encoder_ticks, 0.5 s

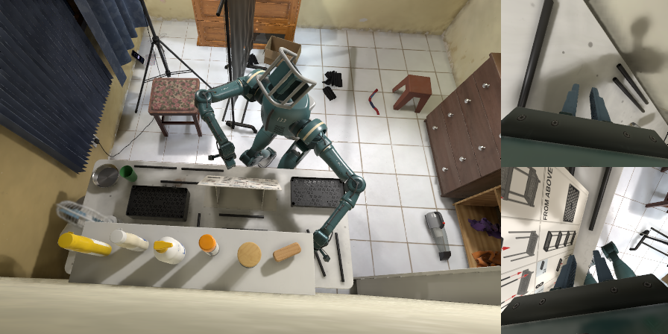R joints 102 15 -97 93 100 -89 94, 433 -11 152, 1 -6 -100, -28 -96 5, 32. L joints 88 87 -97 79 90 -60 69, 459 611 81, 38 7 -92, 90 -26 34, 22. Torso joints 283. Base. Camera 772 516 1582, -27 -28 -92, -74 67 2
3208,2213,944,3110,3189,1041,3117,32,3054,3033,950,2950,3069,1370,2830,22,283,0,0,2048

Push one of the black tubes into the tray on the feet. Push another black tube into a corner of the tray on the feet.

3209,2212,944,3111,3190,1040,3118,32,3054,3035,949,2952,3069,1373,2829,22,283,43,-15,1912
